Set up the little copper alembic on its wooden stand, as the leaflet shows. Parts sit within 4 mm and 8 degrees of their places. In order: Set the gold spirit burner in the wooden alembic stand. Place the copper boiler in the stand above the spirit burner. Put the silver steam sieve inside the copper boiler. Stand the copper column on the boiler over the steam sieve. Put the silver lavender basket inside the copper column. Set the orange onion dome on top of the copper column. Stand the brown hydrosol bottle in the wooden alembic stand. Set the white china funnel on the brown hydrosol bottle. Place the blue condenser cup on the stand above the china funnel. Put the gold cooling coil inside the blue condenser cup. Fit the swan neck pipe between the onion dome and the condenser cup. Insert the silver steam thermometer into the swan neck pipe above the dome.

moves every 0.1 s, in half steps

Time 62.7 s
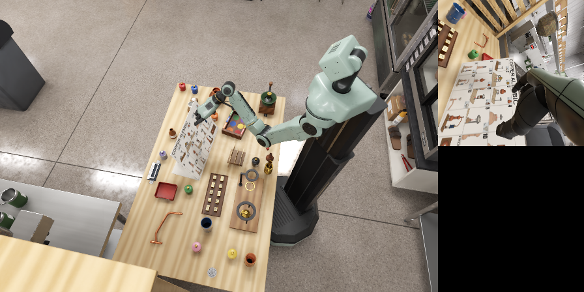C560 R467830497467592523426490433060t519502649i519611650m508552590r487548580e560827459

R463478593506520505500
R464484594506520505500
R465490596506520505500
R468498596508520504500
R472508598510522503500
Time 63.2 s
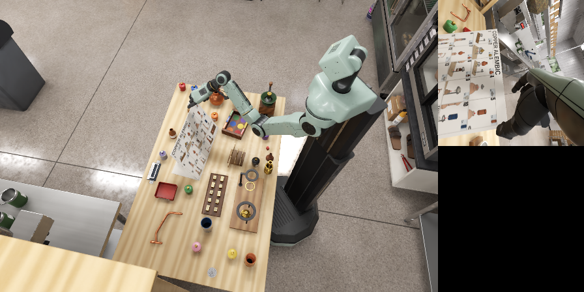C560 R458828524469589533415491447060t519502649i519611650m508552590r487548580e553818470

R481518597510520503500
R489526596510520503500
R501536595510520500500
R513542591510520500500
R527546586510518500500
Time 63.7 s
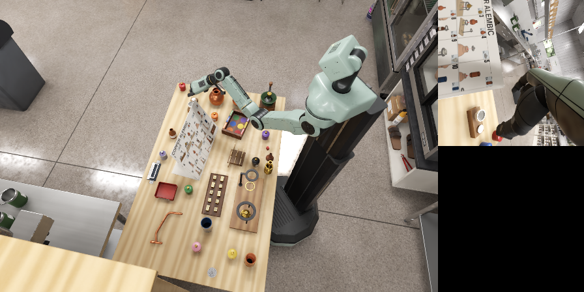C560 R458836551476586545407494463060t519502649i519611650m508552590r487548580e552812478

R538550581507516500500
R546552578506516498500
R552552573508516497500
R557554570509514499500
R559556566506512498500
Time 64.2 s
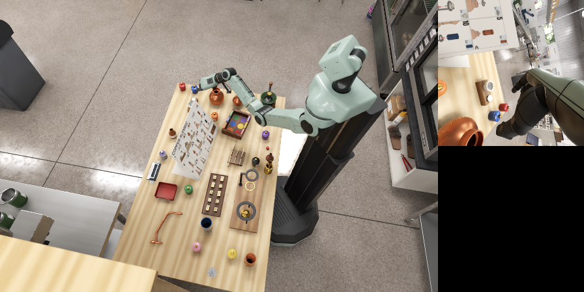C560 R472851573485584552403497476060t519502649i519611650m508552590r487548580e557811483

R561556562506512498500
R561556558506512498500
R552554546505510497500
R537546535503508498500
R521532519
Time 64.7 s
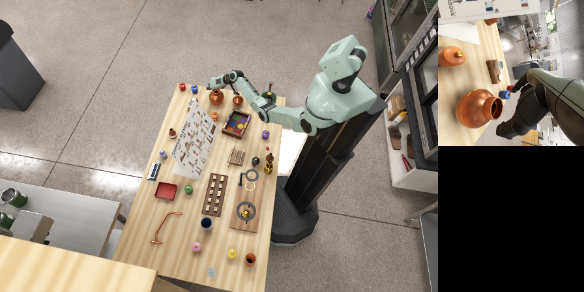C560 R486864586491582556401499485060t519502649i519611650m508552590r487548580e563810488

R507518507
R501508502
hold
hold
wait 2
R500514500t500505500i500496500
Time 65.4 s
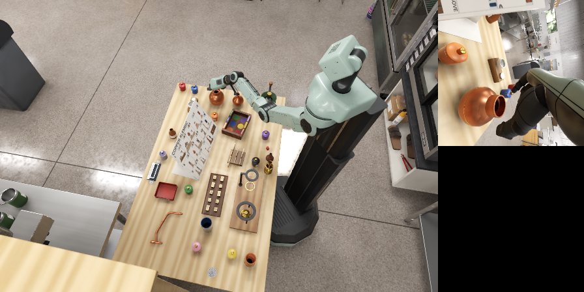C560 R486866587491582556401500485060t519502649i519610650m508552590r487548580e563809488

R500528503502500499500t500506500i500494500
R501538504t500506500
R501542504t500505500i500494500
R500532503t500505500i500494500
R500516500t500505500i500495500
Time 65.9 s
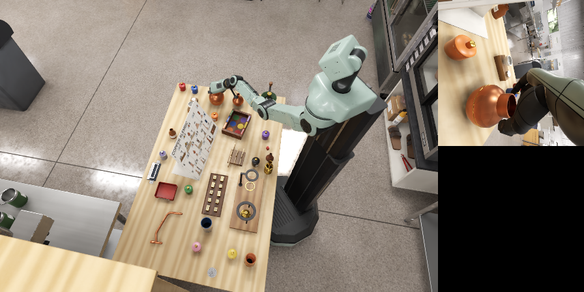C560 R486876588492582557401500485046t519511648i519601650m508552590r487548580e562807491

R499506498t500505500i500495500
Rt500505500i500495500
Rt500505500i500495500
Rt500504500i500495500
Rt500504500i500495500
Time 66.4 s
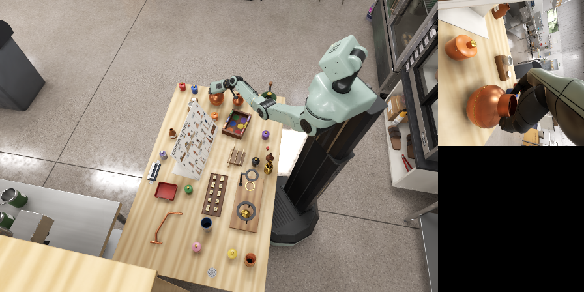C560 R486876588492582557401500485036t519517649i520593650m508552590r487548580e561806491

Rt500499500i500495500
Rt501500500i500499500
Rt501509499i501492499m500500498r500500498
Rt501518498i502483497m500499496r500500496
Rt502523496i503477495
Ri503478496m500500496r500500496
Rt502523496i503477495m500500496r500500497
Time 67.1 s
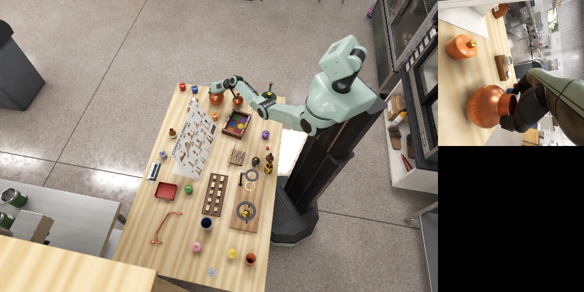C560 R486876588492582557401500485032t519520648i520591650m508552585r487548575e561806491

Rm500500496r500500497
Rm500500496r500501497
Rm500500496r500501497
hold
R502498499m500501497r500501497
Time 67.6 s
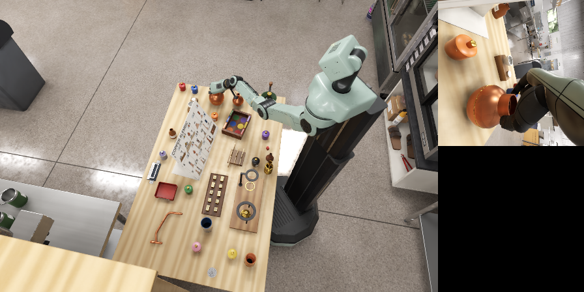C560 R486876588492582557401500485032t519520648i520590650m508552579r487549571e561806491

hold
R500498497
Rm500501498r500502499
hold
hold
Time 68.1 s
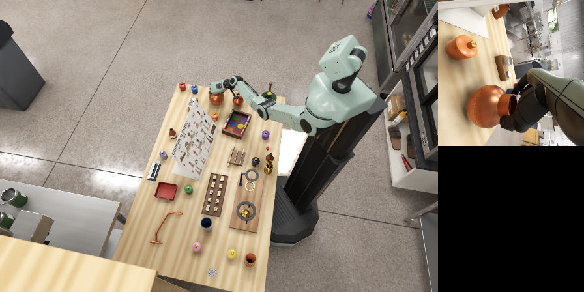C560 R486876588492582557401500485033t519520648i520590650m508554576r487552568e562806491

R500490500
R502478499
R501462492500498500500
R504450482500494500500
R510444466500488500500
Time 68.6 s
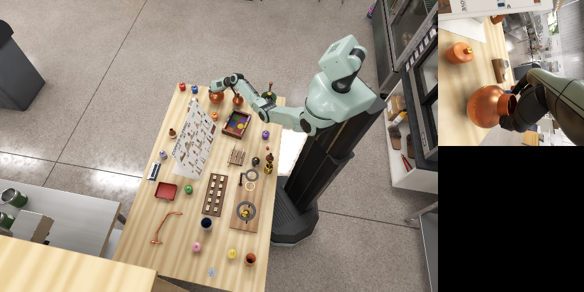C560 R487868585490582556402500482033t521519649i520590650m508554576r487552568e563810488

R514442451500484500500
R516442437500480500500
R517444424500474500500
R519448413500472500500
R517452407500470500500
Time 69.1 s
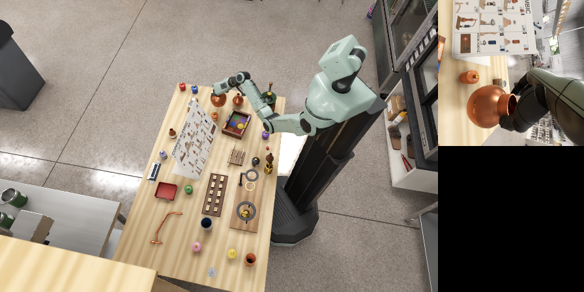C560 R491854565478582553408501461033t521519649i520590650m508554576r487552568e570821477

R515458401498470501500
R513466398498470501500
R512476396499472498500t500524496
R509482395499472498500
R508488394497472500500
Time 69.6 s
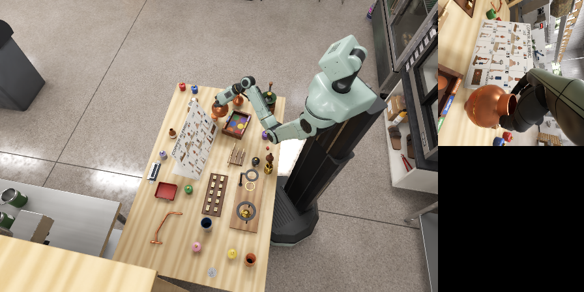C560 R494847536464581546422501438033t521520649i520590650m508554576r487552568e575830465

R507492392497472500500
R505496393498474501500
R505498393498474501500
R504496392497472500500
R502496393497472500500
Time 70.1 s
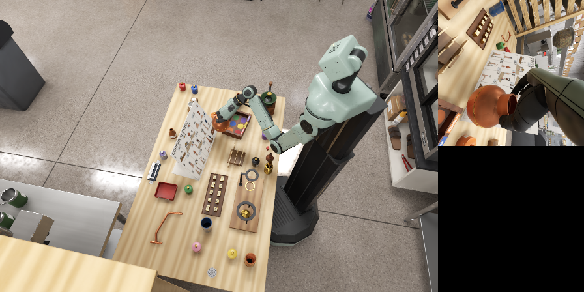C560 R495847507454582535440501420033t521520649i520590650m508554576r487552568e580836452

R502496393498472501500t499523496
R504496394498472501500
R505496393497472500500
R505496393499472498500
R504496394498472501500
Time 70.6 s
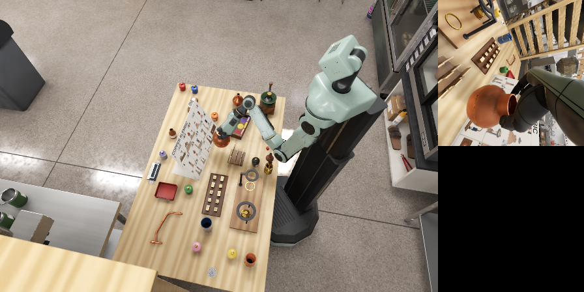C560 R496846477447582523461501408033t520519649i520590650m508554576r487552568e584839441

R502496393498474501500
R504496392497474500500
R507496392497474500500
R505496393498474501500
R505498393498476501500
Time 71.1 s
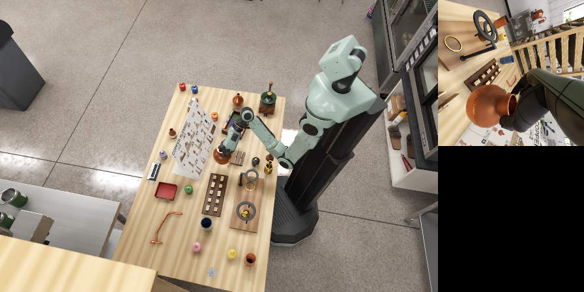C560 R497846448444582510484501401033t520519649i520590650m508554576r487552568e589841431

R508498394498476501500
R510498393497476500500
R514498392497476500500
R518498394498476501500
R523498398497474502500
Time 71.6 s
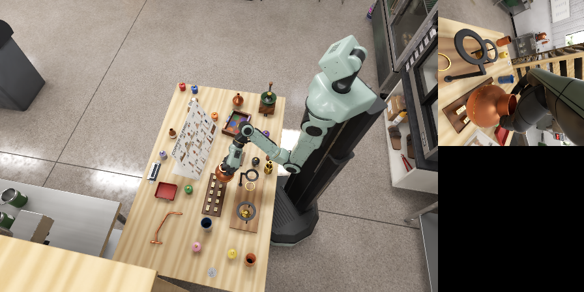C560 R501846418443582498505501400033t520519649i520590650m508554576r487552568e595841425

R529498399496472501500
R537498400497472500500
R544496403497470500500
R552494407497466500500
R557494411497464500500
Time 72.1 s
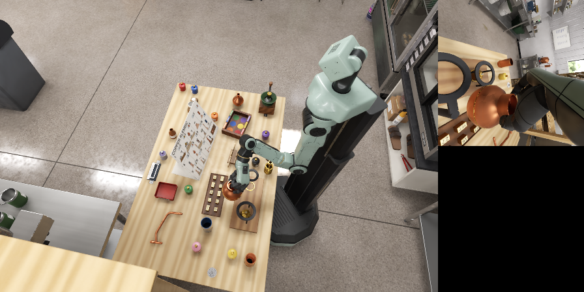C560 R513846392446582482533501405033t520519649i520590650m508554576r487552568e601842423

R562496414497464500500
R565498419497462500500
R562504429497464500500
R553510443497470500500
R537514462497480500500
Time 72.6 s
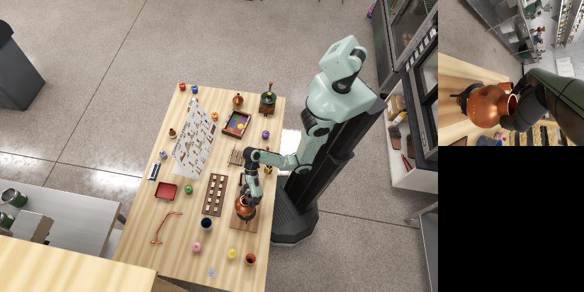C560 R528847372453582467559501419033t520520649i520590650m508554576r487552568e606841424

R519514479497488500500
R507510493
hold
hold
hold
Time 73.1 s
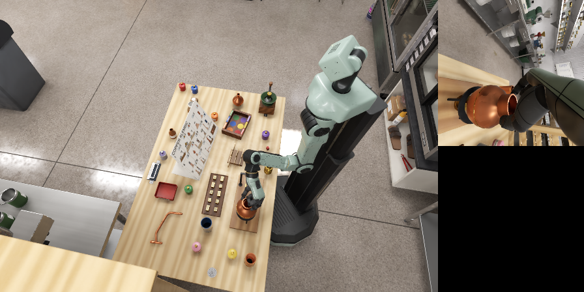C560 R530849370455582464562500421033t520519649i520590650m508554576r487552568e608841425

hold
hold
R500500500
R502504499
R503508500503500500500
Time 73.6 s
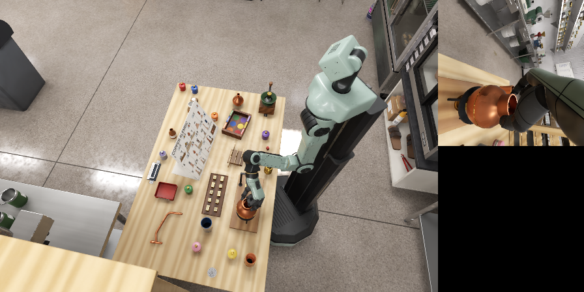C560 R530850370455582465562500421033t520520649i520590650m508554576r487552568e608841425

R503508500
R502508499
R500508500
R501508502
R501508502
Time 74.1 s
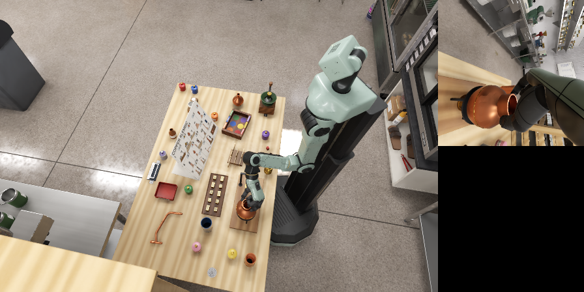C560 R530853370455582465562501421033t520519649i520590650m508554576r487552568e609841425

R503506500
hold
R500498500
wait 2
Rt500517497i502484497
R500496500t500505500i500495500
R501490502t500499500i500501500
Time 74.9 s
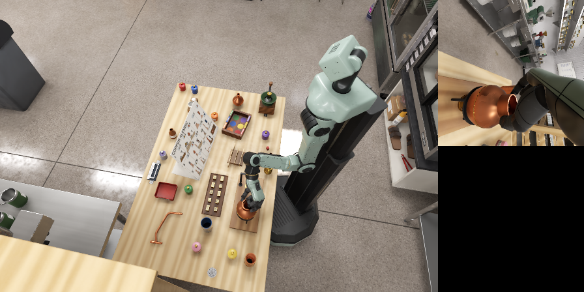C560 R530854370455582465562501421035t520519649i520591650m508554576r487552568e610841425

R504484502
R504480502
R505480504t500499500i500501500
R505476504t500497500i500503500
R505472504t500494500i500507500m500499505r500498504
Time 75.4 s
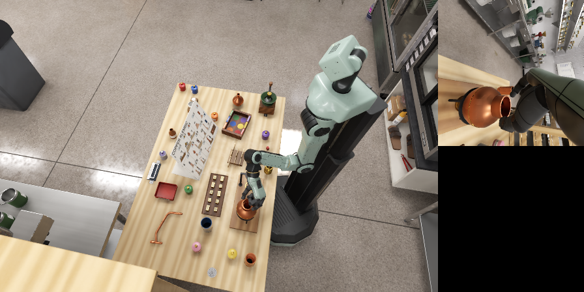C560 R531848371455582465562501421039t519516649i520594650m508554576r487552568e608841425

R502476503t500494500i500508500m500498508r500497507
R501484502m500498509r500497508
R501492502m500500508r500499506
Rm500501506r500500505
Rr500500503
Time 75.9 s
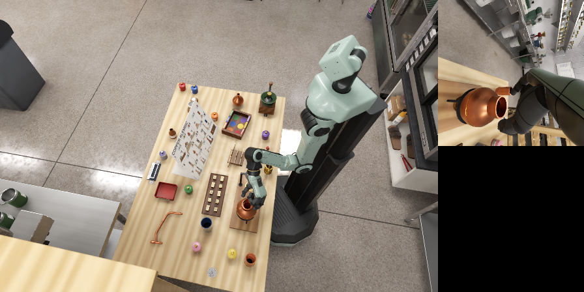C560 R532845372455582465562501421047t520511649i520601650m508552588r487549578e606841425

hold
R498498497t500502500i500498500m500500501r500500501
R486496488500502500500t500506500i500494500
R471496476499504498500t500509500i500491500
R450498457501510494500t500511500i500489500
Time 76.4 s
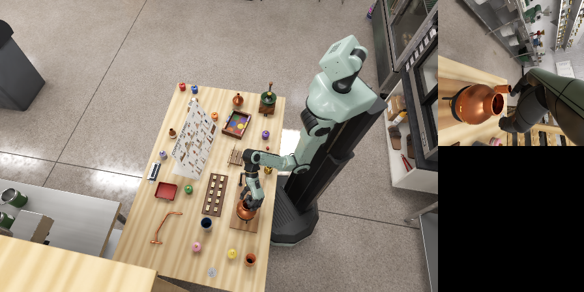C560 R527844368455583466560500420036t520517649i520594650m508552590r487549580e603841424

R433500440503518490500t500509500i500495500
R429508431504524488500t500503500i500496500
R433522427502528486500t500503500i500497500
R441536427501528487500t500503499i500495499m500500499r500500499
R446544428501528487500t500500499i499500500m500501500r500499500
